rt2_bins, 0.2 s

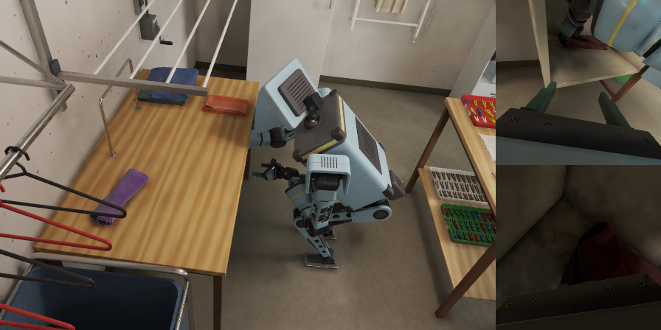R 785 -187 454, 66 10 -74, 59 -68 44, 5. L 435 -110 486, 82 -43 -39, -47 -88 -2, 80. Base. Camera 400 1460 1994, 5 -73 -69, -99 -12 6

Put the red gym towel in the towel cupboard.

0 128 127 129 128 128 128 255 128 128 128 128 128 128 70 128 128 128
